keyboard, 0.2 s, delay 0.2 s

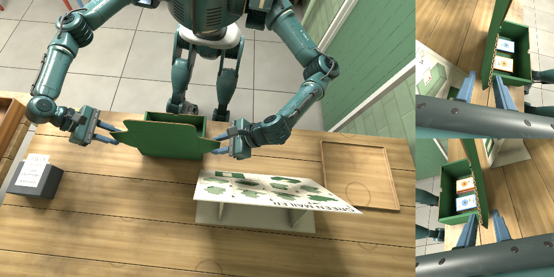R -288 659 295, 71 71 -5, -7 0 -100, 28. L 39 658 266, -70 71 7, 9 -1 100, 33. Base. Camera 829, 2 91 40, 100 -2 0

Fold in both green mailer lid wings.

R> x10 L> x6
